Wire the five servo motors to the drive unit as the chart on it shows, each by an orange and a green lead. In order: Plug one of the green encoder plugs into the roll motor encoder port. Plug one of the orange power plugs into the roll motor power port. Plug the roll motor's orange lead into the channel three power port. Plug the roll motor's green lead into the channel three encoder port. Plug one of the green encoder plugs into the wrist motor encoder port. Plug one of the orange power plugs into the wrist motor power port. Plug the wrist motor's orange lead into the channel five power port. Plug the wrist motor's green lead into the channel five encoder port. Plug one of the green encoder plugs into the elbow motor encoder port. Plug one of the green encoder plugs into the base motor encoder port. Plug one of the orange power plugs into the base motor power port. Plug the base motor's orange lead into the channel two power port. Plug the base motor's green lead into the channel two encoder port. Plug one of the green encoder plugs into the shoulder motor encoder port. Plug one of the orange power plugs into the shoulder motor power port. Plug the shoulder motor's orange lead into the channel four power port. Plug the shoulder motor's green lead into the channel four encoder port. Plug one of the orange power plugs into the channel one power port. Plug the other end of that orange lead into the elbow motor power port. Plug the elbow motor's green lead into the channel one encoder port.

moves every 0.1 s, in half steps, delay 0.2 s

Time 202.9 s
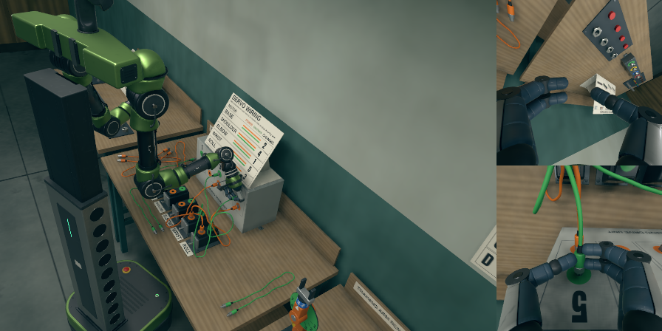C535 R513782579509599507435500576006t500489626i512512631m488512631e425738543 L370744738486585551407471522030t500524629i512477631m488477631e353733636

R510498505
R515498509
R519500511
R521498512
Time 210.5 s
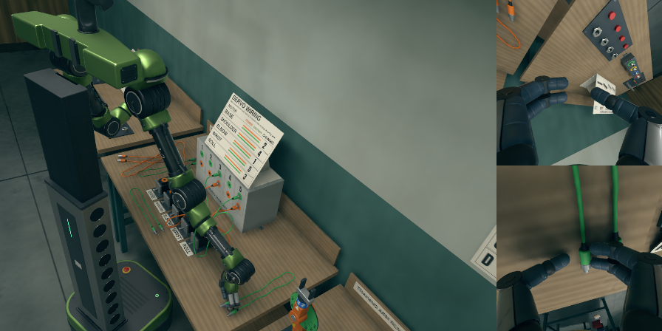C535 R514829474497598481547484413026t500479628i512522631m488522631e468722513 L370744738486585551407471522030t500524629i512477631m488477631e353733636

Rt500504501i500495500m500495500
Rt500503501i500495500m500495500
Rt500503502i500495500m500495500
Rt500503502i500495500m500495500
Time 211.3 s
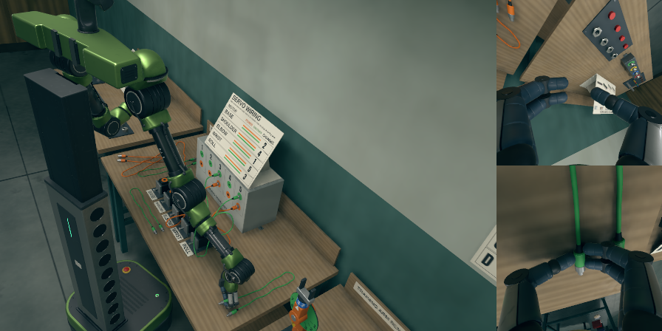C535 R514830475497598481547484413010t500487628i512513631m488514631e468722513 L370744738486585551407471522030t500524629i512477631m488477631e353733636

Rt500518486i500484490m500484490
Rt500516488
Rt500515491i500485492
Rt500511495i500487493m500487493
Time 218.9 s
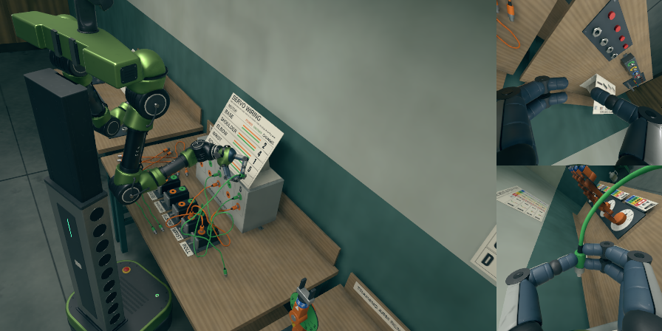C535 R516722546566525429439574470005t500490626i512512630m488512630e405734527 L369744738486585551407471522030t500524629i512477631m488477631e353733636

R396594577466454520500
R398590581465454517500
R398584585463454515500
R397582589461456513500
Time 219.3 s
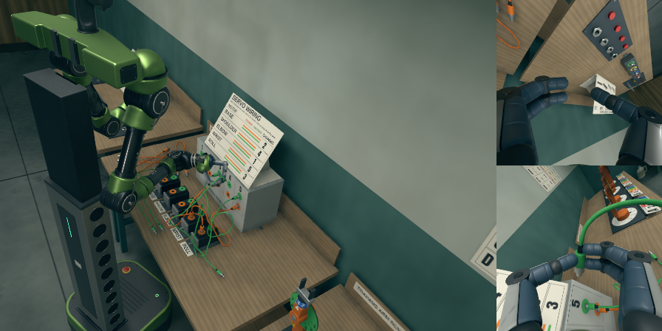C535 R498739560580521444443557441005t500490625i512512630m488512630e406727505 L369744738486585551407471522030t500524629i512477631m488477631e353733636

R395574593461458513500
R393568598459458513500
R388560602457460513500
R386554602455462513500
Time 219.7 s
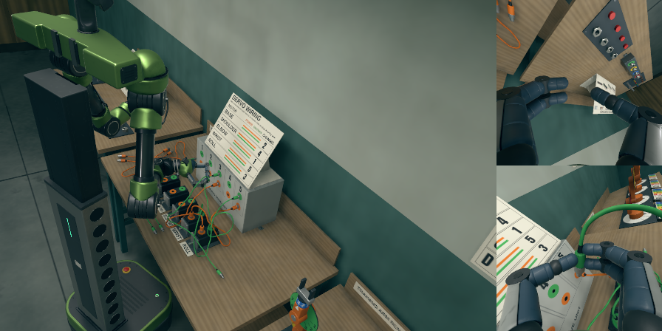C535 R481753576591516463459536416005t500490625i512512630m488512630e429726499 L370744738486585551407471522030t500524629i512477631m488477631e353733636

R386550602455464515500
R391548596457466515500
R414558576467474512500
R442572552477482508500
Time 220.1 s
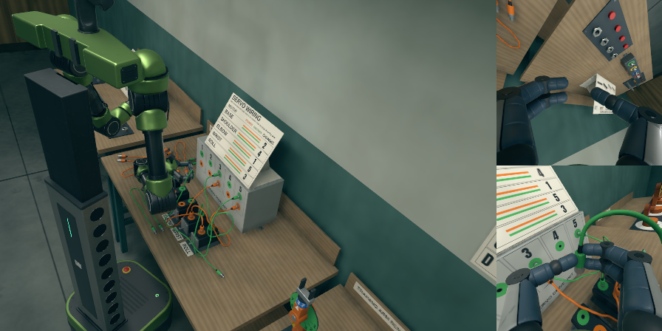C535 R462762594597515481479510403005t500490625i512512630m488512630e442731512 L370744738486585551407471522030t500524629i512477631m488477631e353733636

R472584526
R491592509
R502596500
R506596498
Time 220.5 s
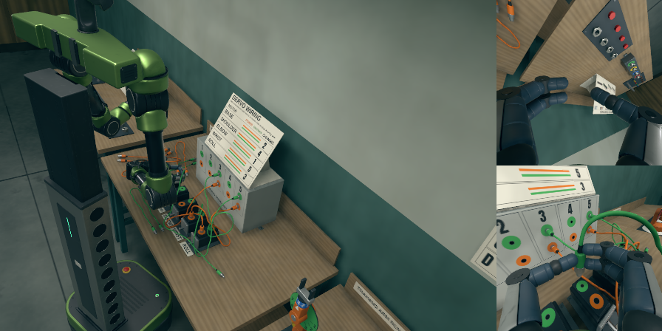C535 R453775603598517488489496401005t500490625i512512630m488512630e440734523 L369744738486585551407471522030t500524629i512477631m488477631e353733636

R514592497
R526584496
R543566493
R553544490
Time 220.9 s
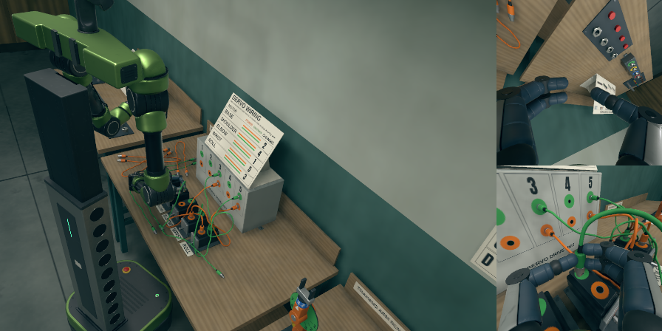C535 R455792603598517488489496401005t500490625i512512630m488512630e436736529 L370744738486585551407471522030t500524629i512477631m488477631e353733636

R541524491
hold
R506502496t500514491i500485491m500485491
Rt500511494i500488493m500487493
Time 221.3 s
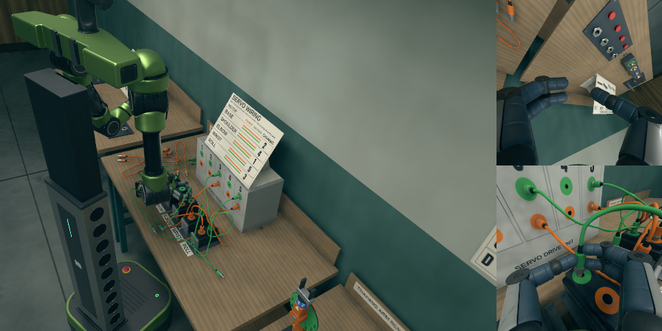C535 R462799602598517488489496401005t500490625i512512630m488512630e434736529 L370744738486585551407471522030t500524629i512477631m488477631e353733636

Rt500510495m500488494
hold
Rt500511494m500488493
hold
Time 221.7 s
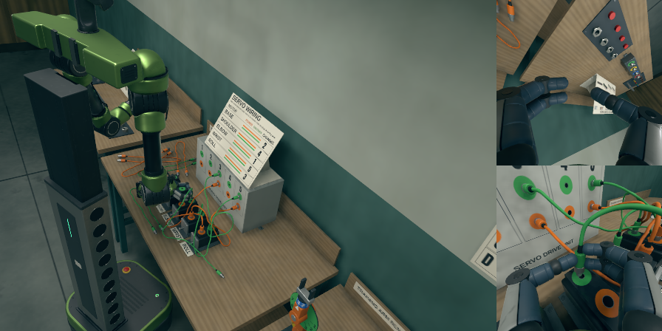C535 R463799602598518489489496401006t500489626i512512631m488512631e434736528 L369744738486585551407471522030t500524629i512477631m488477631e353733636

hold
hold
R502500498
hold
hold
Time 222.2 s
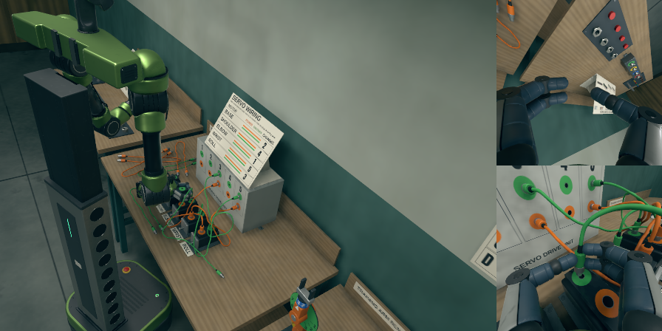C535 R463799602598518489489496401006t500489626i512512631m488512631e434736528 L370744738486585551407471522030t500524629i512477631m488477631e353733636

hold
R500500496494500496500
R500500496489500491500
R500500498485500489500
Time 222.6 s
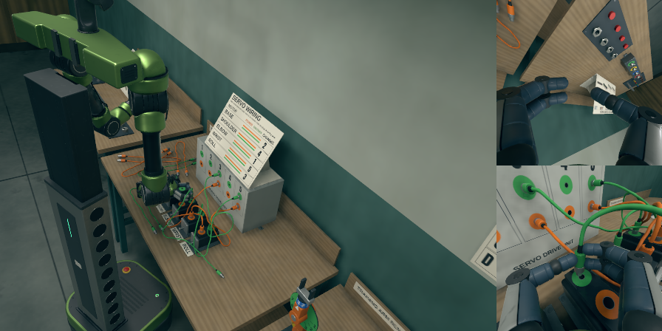C535 R463799602598518489489496401006t500489626i512512631m488512631e434736528 L370744738486585551407471522030t500524629i512477631m488477631e353733636

R500500498485500489500
hold
hold
hold
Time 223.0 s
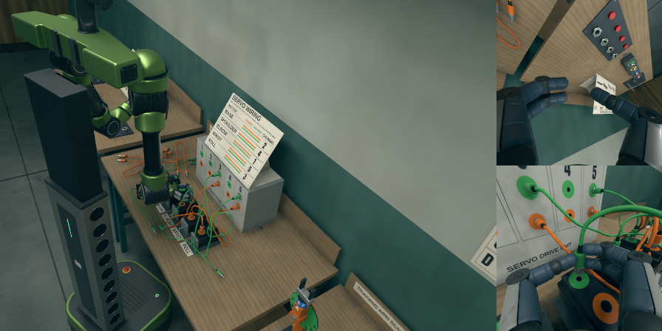C535 R463799602599510487489488401006t500489626i512512631m488512631e433737530 L370744738486585551407471522030t500524629i512477631m488477631e353733636

hold
hold
hold
hold
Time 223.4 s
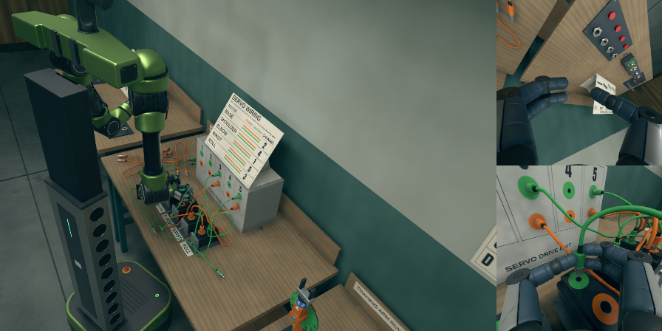C535 R463799602599509487488488401006t500489626i512512631m488512631e433737531 L370744738486585551407471522030t500524629i512477631m488477631e353733636

R496504500498500500500
R496508500
R496512500
R498512498
R500510498
R502508498
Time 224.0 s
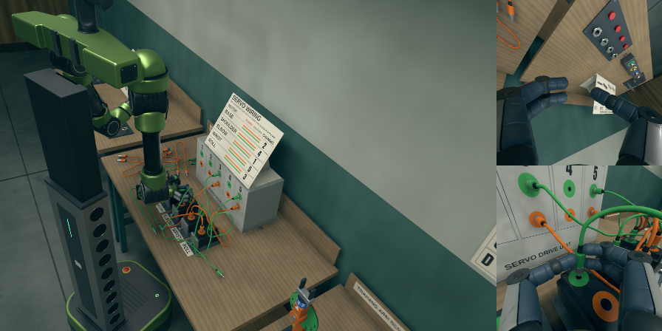C535 R463801602599509487488487402006t500489626i512512631m488512631e432737532 L370744738486585551407471522030t500524629i512477631m488477631e353733636

R502506498
R502506498
R500508498
Rt500513492i500486492m500486492
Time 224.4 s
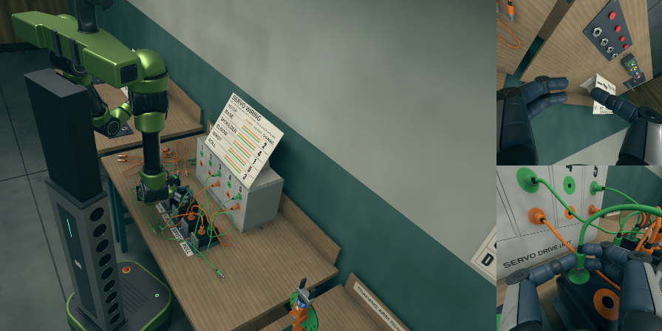C535 R463802602599509487488487402006t500489626i512512631m488512631e432737533 L369744738486585551407471522030t500524629i512477631m488477631e353733636

R500506498t500515490i500485491m500485491
Rt500516489i500483490m500483490
hold
hold
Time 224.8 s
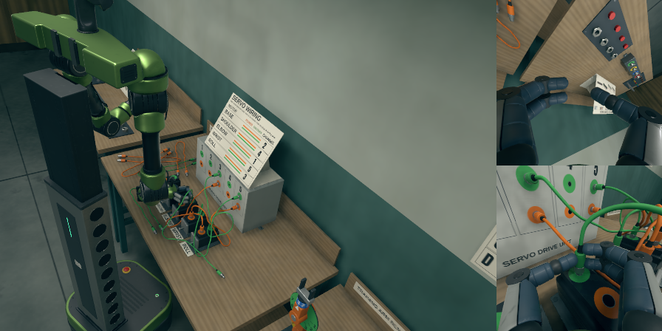C535 R463803602599509487488487402006t500490626i512512631m488512631e431737534 L369744738486585551407471522030t500524629i512477631m488477631e353733636

hold
R500510496
R500516496
R500522496
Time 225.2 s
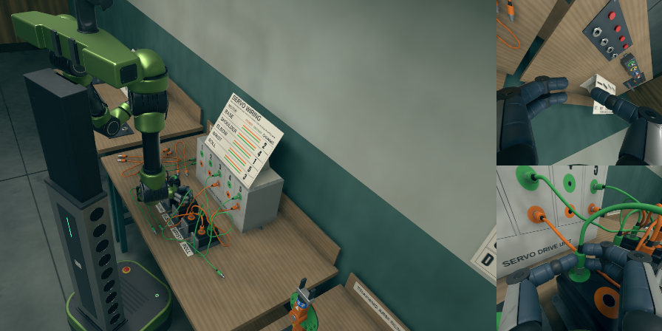C535 R463803602599509487488487402005t500490626i512512631m488512631e431737534 L369744738486585551407471522030t500524629i512477631m488477631e353733636

R502524496
R502518498
hold
R502512496
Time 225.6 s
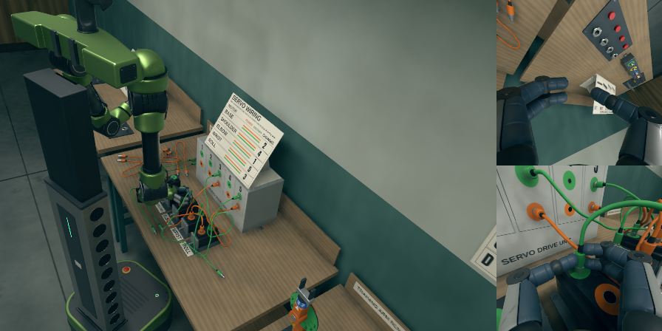C535 R463805602599509487488487402005t500490625i512513631m488513631e431737535 L369744738486585551407471522030t500524629i512477631m488477631e353732636

R502506496
R502502496
R502498496
R502498496
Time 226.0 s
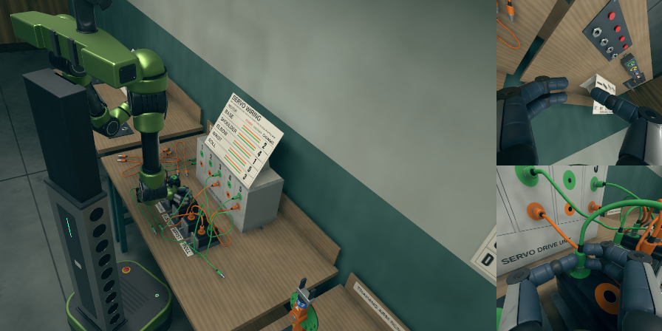C535 R463805602599509487489487402005t500490625i512513631m488513631e431737535 L369744738486585551407471522030t500524629i512477631m488477631e353733636

R502498496
hold
hold
hold
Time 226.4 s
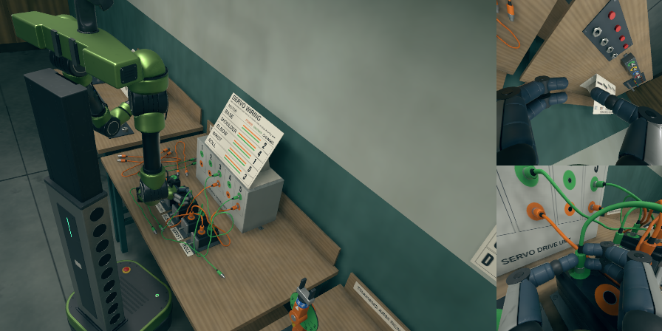C535 R463805602599510487489486402005t500490625i512512631m488512631e431737534 L369744738486585551407471522030t500524629i512477631m488477631e353733636

R502502498t500509495i500489493m500489493
Rt500496501i500501498m500501498
R496502498t500487504i500509500m500509500
R474496500t500485504i500511499m500511499
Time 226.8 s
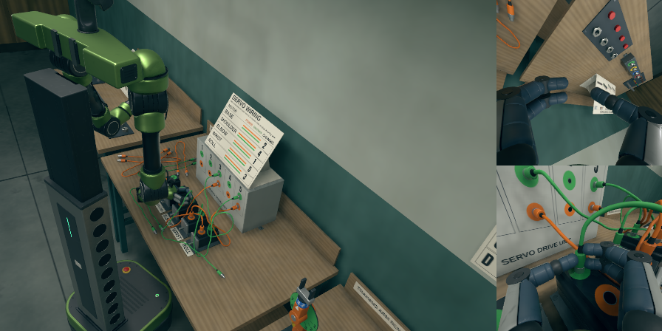C535 R463805602599509487488487402005t500490625i512513631m488513631e431737535 L369744738486585551407471522030t500524629i512477631m488477631e353733636

R450484504t500486504i500511500m500510500
R443454506t500494501i500505500m500505500
R456428505t500499500m500501500
R472406500i500499500
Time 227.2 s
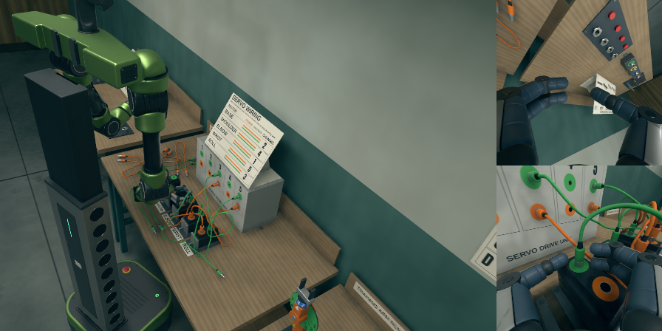C535 R458803602599509487489487402031t500475630i512523630m488523630e431737536 L370744738486585551407471522030t500524629i512477631m488477631e353733636

R482394499
R486388499t500501500
R486392497504502500500
R480414493519512511500
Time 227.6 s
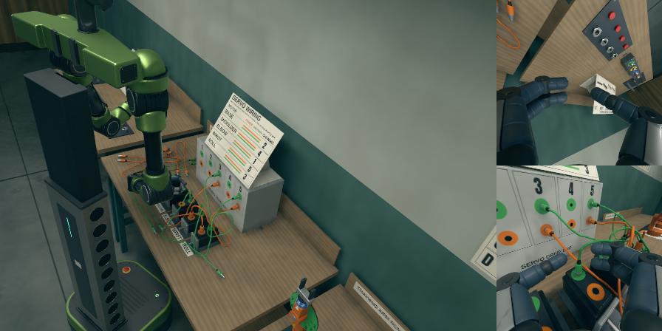C535 R453787603599510487489487402031t500475629i512523630m488523630e435736531 L369744738486585551407471522030t500524629i512477631m488477631e353733636

R473442486536522523500
R467468482550530532500
R463484479556534536500
R461496481557538538500
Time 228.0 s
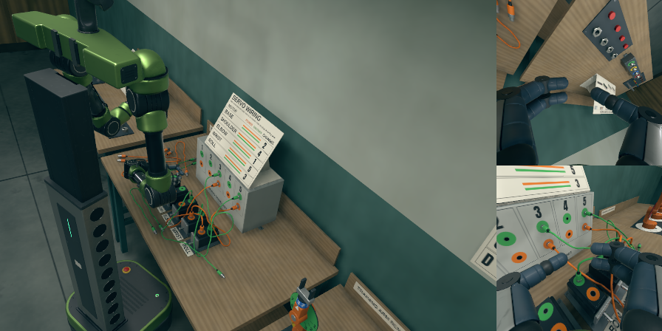C535 R449774602596521482482498402030t500476629i512523630m488523630e439735527 L370744738486585551407471522030t500524629i512477631m488477631e353733636

R461502485557540540500
R461506487553542544500
R463508489551542546500
R465510491549544548500
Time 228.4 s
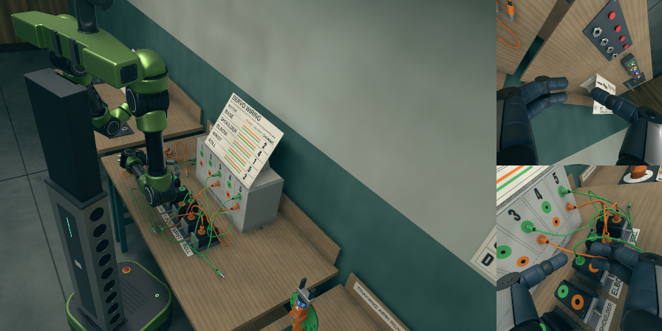C535 R442774599582550474458523412030t500476629i512523630m488523630e438736528 L369744738486585551407471522030t500524629i512477631m488477631e353733636

R468512494547546548500
R468514494543546549500
R470514494541548549500
R470514494541548549500
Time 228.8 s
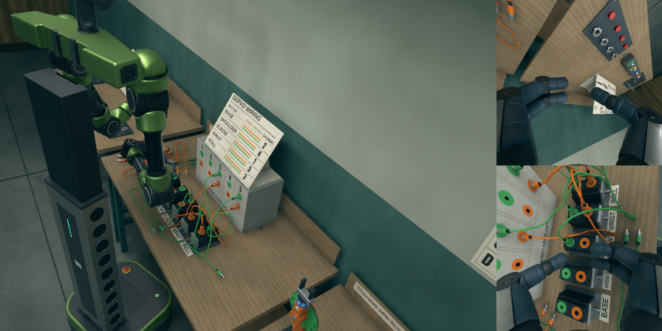C535 R436777598556579475430529435030t500476629i512523630m488523630e438736527 L369744738486585551407471522030t500524629i512477631m488477631e353733636

R471512492541550549500
R471512490541552547500
R471512488539556545500
R471512484537558541500
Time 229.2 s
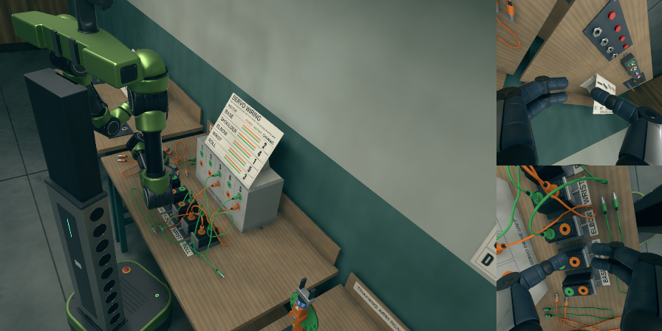C535 R430780597524596484408517465030t500476629i512523630m488523630e438735523 L369744738486585551407471522030t500524629i512477631m488477631e353733636

R473512482533562539500
R476512478529564536500
R476510476526568534500
R478510472522570532500
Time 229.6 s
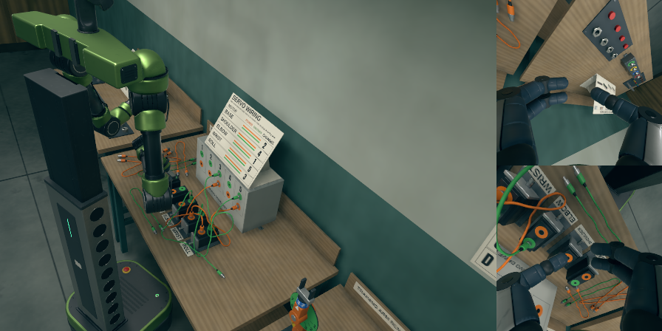C535 R425782595497600502400497502030t500476629i512523630m488523630e438732514 L370744738486585551407471522030t500524629i512477631m488477631e353733636

R482510471518574531500
R486514467512576529500
R489516465508576527500
R491518461504576524500
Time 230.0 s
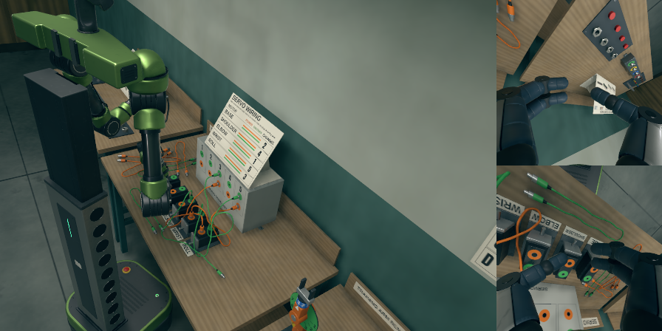C535 R421784591482596520412475541030t500476629i512523630m488523630e438728505 L370744738486585551407471522030t500524629i512477631m488477631e353733636

R495520460500578522500
R497524460499578518500
R501530458497578516500
R503534458495578514500
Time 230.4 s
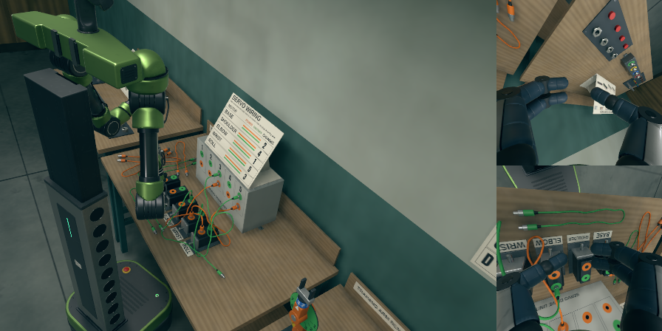C535 R420787585481593531444463574030t500476629i512523630m488523630e436724496 L370744738486585551407471522030t500524629i512477631m488477631e353733636

R507538460493580514500
R511540463491580509500
R513544465487580507500
R514546467484578505500
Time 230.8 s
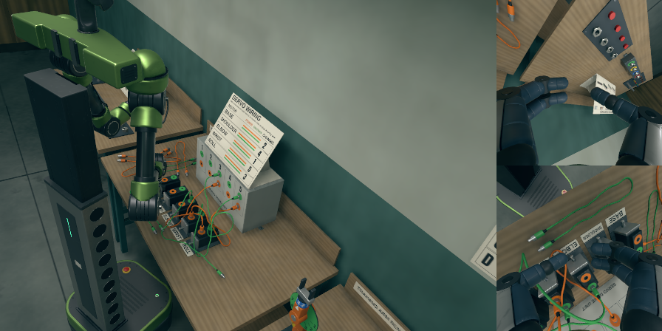C535 R421793578489593536487463592030t500476629i512523630m488523630e433721490 L370744738486585551407471522030t500524629i512477631m488477631e353733636

R514548471480578505500
R516546477476576502500
R517546481472576502500
R519544485468574500500
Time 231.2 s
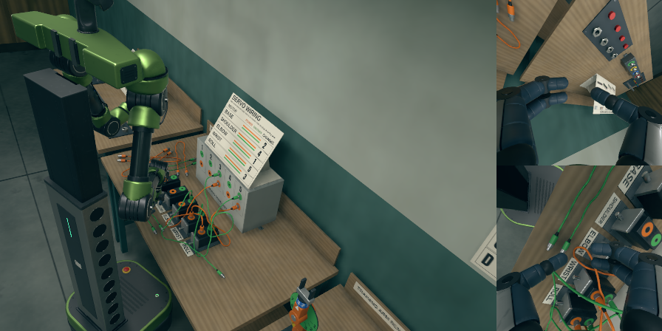C535 R424802573502596528533473590030t500476629i512523630m488523630e425720489 L370744738486585551407471522030t500524629i512477631m488477631e353733636

R521544489466570500500
R520550495466564500500
R518558497470554500500
R512568499478534500500
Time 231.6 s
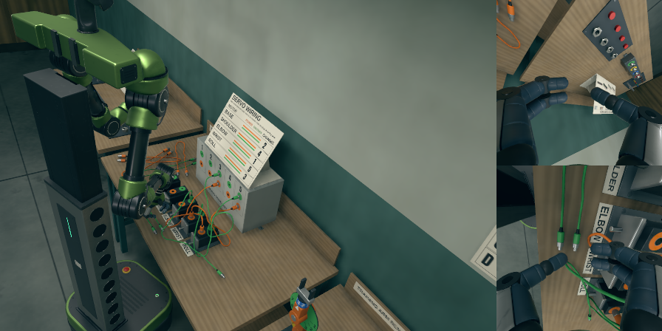C535 R428810570510599507569488571030t500476629i512523630m488523630e418725497 L370744738486585551407471522030t500524629i512477631m488477631e353733636

R504568498
R500548498
R498524498500502500500
hold
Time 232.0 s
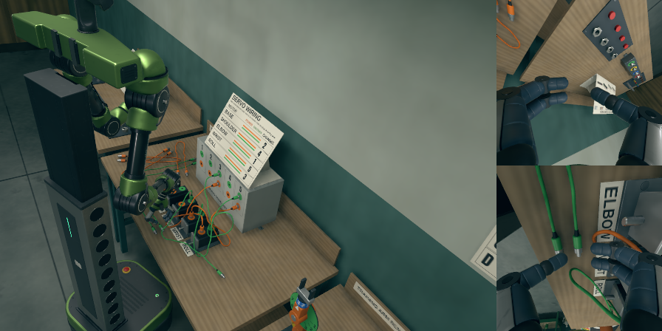C535 R429821570510599492582496558030t500476629i512523630m488523630e416730508 L370744738486585551407471522030t500524629i512477631m488477631e353733636

hold
R500500498
hold
hold
hold
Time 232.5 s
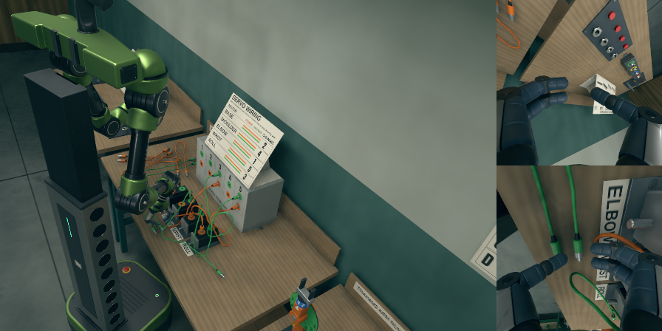C535 R429823570510599492582496557030t500476629i512523630m488523630e417730509 L369744738486585551407471522030t500524629i512477631m488477631e353733636

R504510502t500501500i500499500m500499500
R508522507t500505498i500497499m500497499
R509532509t500502499i500499500m500499500
R506534506t500500501
R506528504t500498501
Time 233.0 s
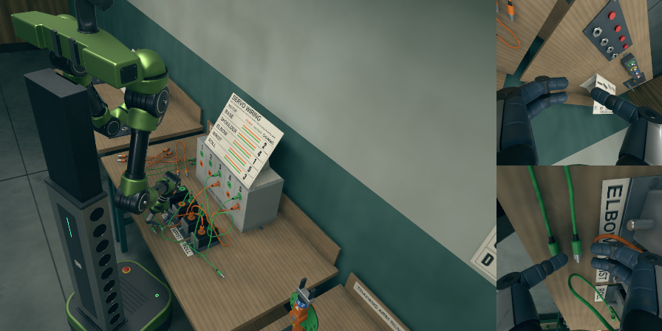C535 R430824570510599492582496557028t500477629i512522630m488522630e416731510 L370744738486585551407471522030t500524629i512477631m488477631e353733636

R508520505502502500500
R510512507
R510508507i500502502
Ri500503504
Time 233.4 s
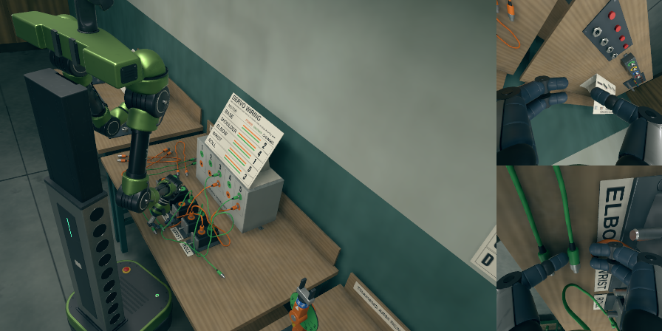C535 R432829571510599492582496557027t500477629i512521629m488522630e417732513 L370744738486585551407471522030t500524629i512477631m488477631e353733636

R506506502i500505505m500501501
Ri500507506
Ri500509506m500502501
Ri500510507m500502502
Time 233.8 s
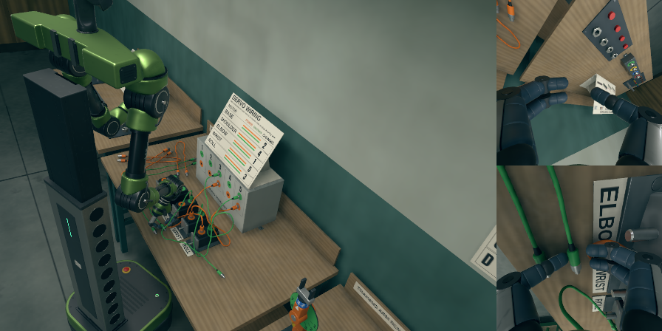C535 R433830572510599493583496556025t500477629i512517627m488521630e416732514 L369744738486585551407471522030t500524629i512477631m488477631e353733636

Rt500500501i500512508m500503502
Rt500505501i500500505m500496501
Rt500505500i500499503
R502506500t500505500i500498503m500495500
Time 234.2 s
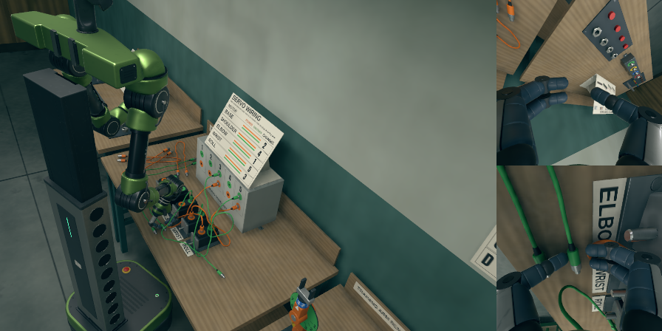C535 R433830572510599494583495556025t500477630i512517628m488521630e416732514 L369744738486585551407471522030t500524629i512477631m488477631e353733636

Rt500506500i500498503m500495500
Rt500505500i500498503m500495500
Rt500505500i500498503m500495500
Rt500500499i500501503m500498500
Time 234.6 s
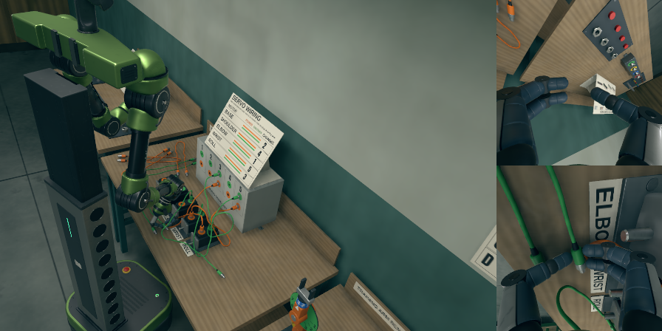C535 R433829573510599494583495556013t500483630i512512628m488516630e416732514 L370744738486585551407471522030t500524629i512477631m488477631e353733636

Rt500509495i500497500m500494497
Rt500517488i500491496m500487493
Rt500522484i500486494m500483490
hold
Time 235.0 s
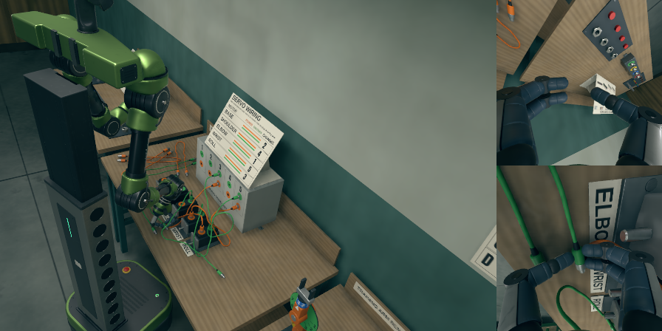C535 R433829573510599494583495556010t500486629i512512628m488514631e416732514 L369744738486585551407471522030t500524629i512477631m488477631e353733636

Rt500518487i500485493
Rt500516489
hold
hold
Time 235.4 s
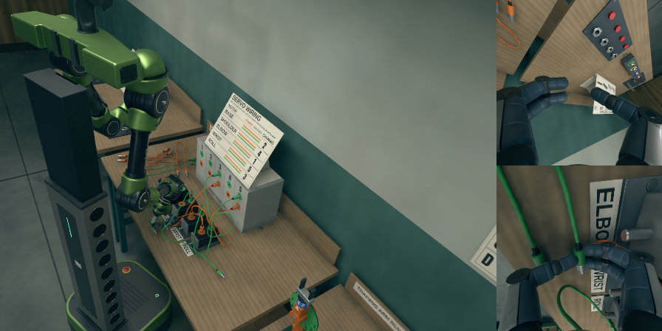C535 R433829572510599494583495556006t500490625i512513629m488514631e416732514 L369744738486585551407471522030t500524629i512477631m488477631e353733636

hold
hold
hold
hold
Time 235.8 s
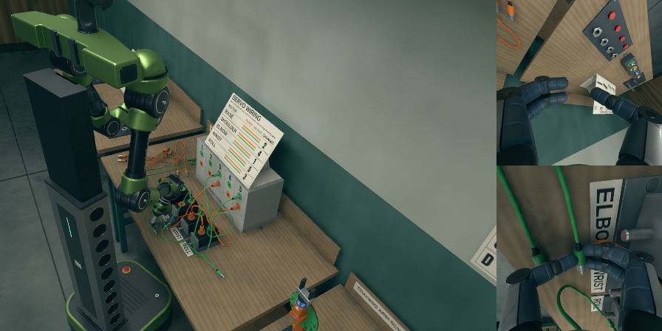C535 R433829572510599494583495556006t500490625i512513629m488514631e416732514 L369744738486585551407471522030t500524629i512477631m488477631e353733636

R482496495
R468484494
R456482505
R452484523
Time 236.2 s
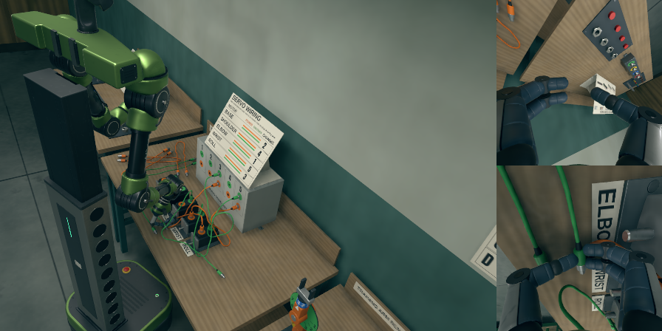C535 R432829572510599494583495556006t500491625i512513629m488514631e416732514 L370744738486585551407471522030t500524629i512477631m488477631e353733636

R453490541
R456496551
R458500557
R460504555
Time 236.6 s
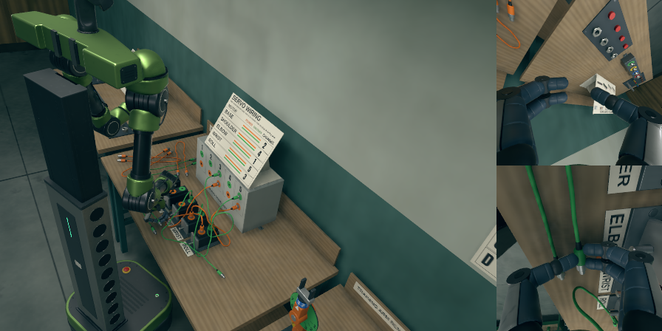C535 R424827577510599493582495556006t500491625i512513630m488514631e422732513 L369744738486585551407471522030t500524629i512477631m488477631e353733636

R468516548
R477526536
R486522521
R493512510500500500500
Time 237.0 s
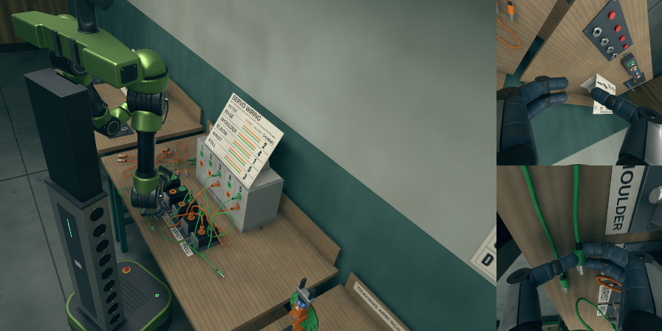C535 R418828586510599493583496556006t500491625i512513630m488514631e427735521 L370744738486585551407471522030t500524629i512477631m488477631e353733636

hold
hold
hold
hold
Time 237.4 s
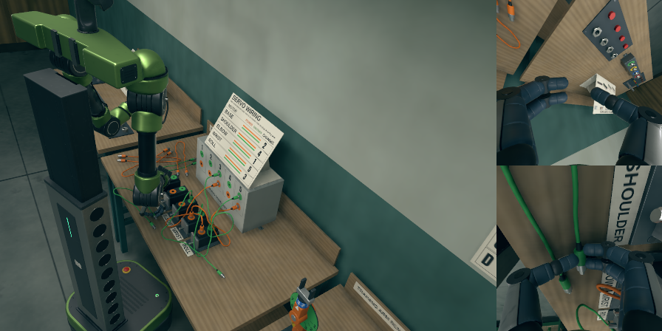C535 R417830588510599493583496556006t500491625i512513630m488514631e427736524 L370744738486585551407471522030t500524629i512477631m488477631e353733636

hold
R498500500
hold
hold
R500500498
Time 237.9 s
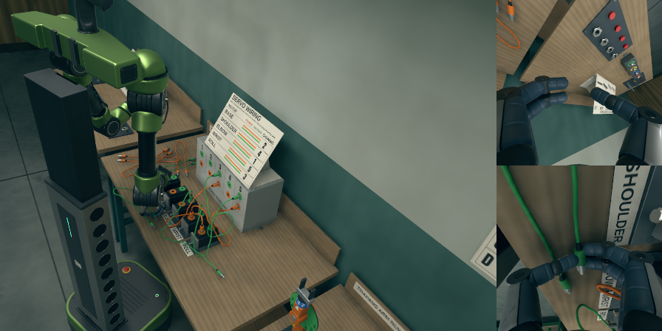C535 R417830588510599493583496556006t500491625i512513630m488514631e427736524 L370744738486585551407471522030t500524629i512477631m488477631e353733636

hold
R498500498
hold
hold
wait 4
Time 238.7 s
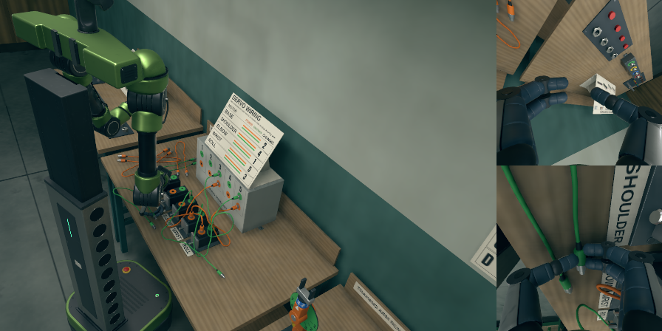C535 R416830588510599493583496556006t500491625i512513630m488514631e427736524 L370744738486585551407471522030t500524629i512477631m488477631e353733636

hold
Rt500513492i500486492m500484491
Rt500506497i500493497m500492496
Rt500499500i500500501m500500501
Rt500498500i500501500m500502500
Rt500497500i500503500m500503500
Rt500497500i500503500m500503499
